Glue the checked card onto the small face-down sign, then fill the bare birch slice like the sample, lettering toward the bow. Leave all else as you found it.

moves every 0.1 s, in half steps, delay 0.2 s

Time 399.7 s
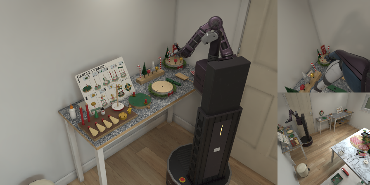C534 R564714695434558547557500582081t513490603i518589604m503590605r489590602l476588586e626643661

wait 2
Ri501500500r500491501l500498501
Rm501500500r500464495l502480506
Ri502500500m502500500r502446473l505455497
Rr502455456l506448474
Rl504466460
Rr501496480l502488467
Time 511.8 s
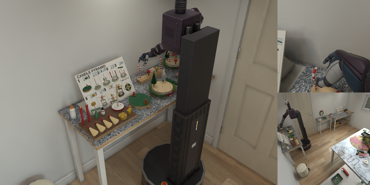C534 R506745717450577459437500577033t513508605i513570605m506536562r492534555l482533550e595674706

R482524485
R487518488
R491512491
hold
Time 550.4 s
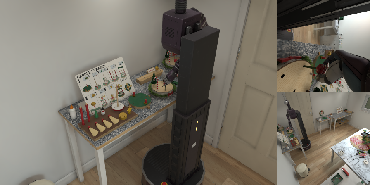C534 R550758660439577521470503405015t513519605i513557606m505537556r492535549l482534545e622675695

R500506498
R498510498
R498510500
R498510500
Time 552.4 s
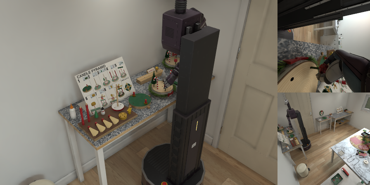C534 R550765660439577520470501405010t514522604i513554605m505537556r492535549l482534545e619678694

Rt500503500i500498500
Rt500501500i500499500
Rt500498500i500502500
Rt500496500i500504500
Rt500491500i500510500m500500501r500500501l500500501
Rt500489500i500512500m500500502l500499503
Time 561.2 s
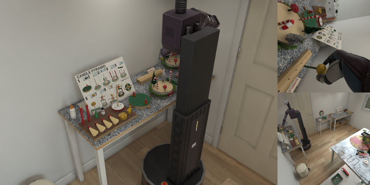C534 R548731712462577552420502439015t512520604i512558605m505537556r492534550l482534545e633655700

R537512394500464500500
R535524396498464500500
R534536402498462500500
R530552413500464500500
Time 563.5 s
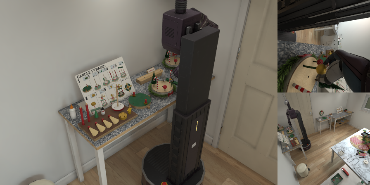C534 R563756671439576521470502405015t512520604i512558605m505537556r492534550l482534545e629665697

R490506497
R490504499
R492504497
hold
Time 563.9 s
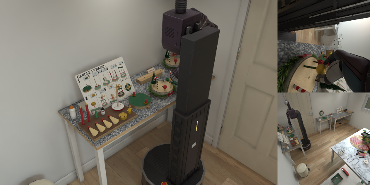C534 R562757671439576521470502405015t512520604i512558605m505537556r492534550l482534545e629667697

R496502497
R494502499
R494502499
R496502497
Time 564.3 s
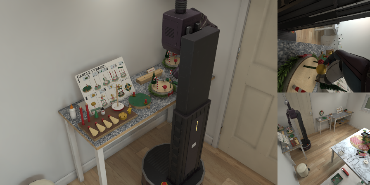C534 R562757670439576521470502405015t512520604i512558605m505537556r492534550l482534545e628667697

R498504498
R500504500
R500504500
R500504500
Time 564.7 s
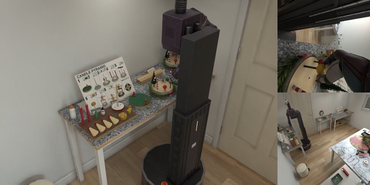C534 R561758670439576521470502405015t512520604i512558605m505537556r492534550l482534545e628668697

R500506500
R498508500
R498510498
R498510498
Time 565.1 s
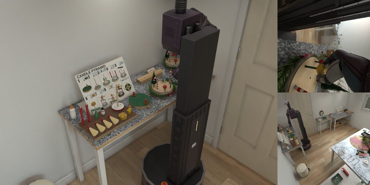C534 R562759671439576521470502405015t512520604i512558605m505537556r492534550l482534545e628668696

R500510500
R498510500e492506503
R498510500498500500500
R498512500
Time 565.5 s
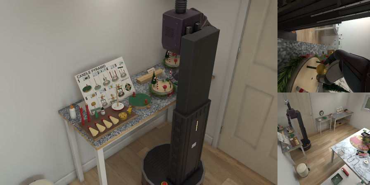C534 R562761670439576521470502405015t512520604i512558605m505537556r492534550l482534545e627670696

R498512500
R498512500
R498510500
R498510498
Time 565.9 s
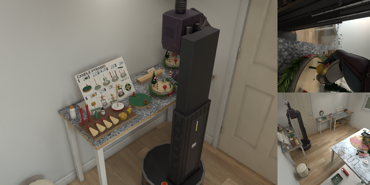C534 R561764671439577520470501405015t512520604i512558605m505537556r492534550l482534545e625672696

R498512498
R498510500
R498496500
Rt500506499i501495499r500501499
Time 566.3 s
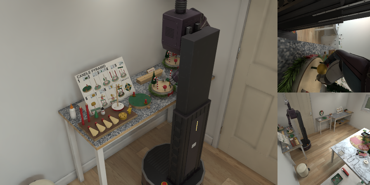C534 R561766671439577520470501405013t512521604i513556605m505537556r492534550l482534545e624673695

hold
hold
hold
Ri500495499
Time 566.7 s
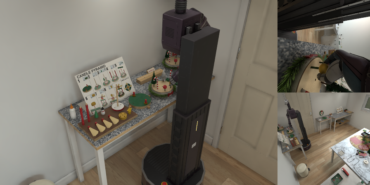C534 R561765671439577520470501405011t512523604i513555605m505537556r492535549l482534545e625672695

Rt500503500i500497500
Rt500501500i500499500
Rt500498500i500502500
Rt500496500i500504500
R500500500t500493500i500507500m500500501r500500501l500500501
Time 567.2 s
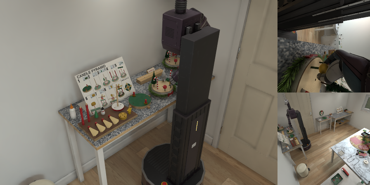C534 R561765670439577520470501405011t512522604i513555605m505537556r492535549l482534545e625672695

Rt501490500i500510500m500500503r500499502
Rm500500505r500498503l500500503
Ri500506500m500500505r500498503
hold
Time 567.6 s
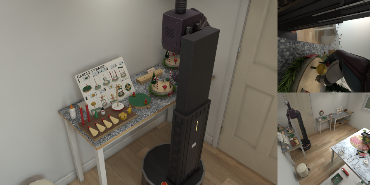C534 R562765671439577520470501405024t512514604i513564605m505537558r492534550l482534546e625672695

Rm500500502r500500502l500500501
Rl500500501
hold
Rr500501502l501499502
hold
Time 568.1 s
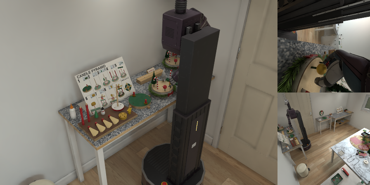C534 R562765671439577520470501405029t513511604i513568605m505536562r492533554l482534549e625672695

hold
R505492497
R511482493
R519468491
R526452485t500494500i500506500
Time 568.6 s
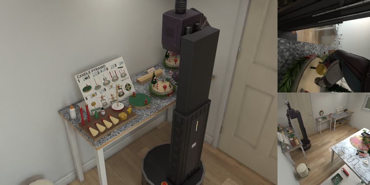C534 R563764670439577520470501405029t513511604i513568605m505536562r492534555l482533550e626671695

R530438476t500486500i500514500
R532430460t500487500
R533430440i500508500
R532434426i500502500
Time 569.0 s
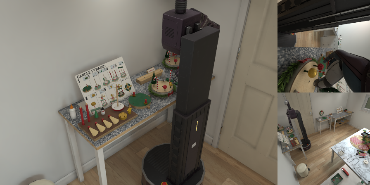C534 R569752666439577520469501405046t513500605i513580605m505536562r492534555l482533550e634662695

R531442420
R529452423
R522466440
R516476460
